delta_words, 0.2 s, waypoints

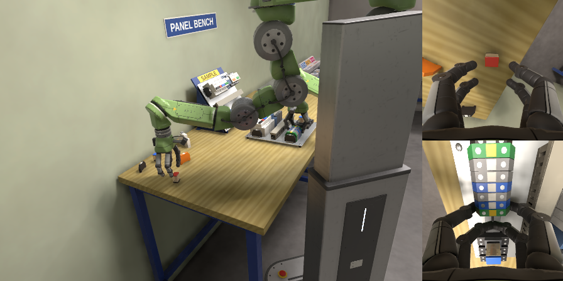R 373 570 1262, 0 100 0, -84 0 55, 48, tips 19 -32 146, 18 33 146, -18 5 139, -18 -5 139. L -222 547 941, 0 100 0, -25 0 -97, 56, tips 19 36 147, 18 -36 147, -18 -36 147, -18 36 147. Base. Camera 614, -4 42 90, 99 10 0

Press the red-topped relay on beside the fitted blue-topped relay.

R right 1 down 14 near 1 tipaway 0 close 15t500548475i501437457m500468475r500532475 L right 0 open 1t500500500i500500500m500500500r500500500 B500500500
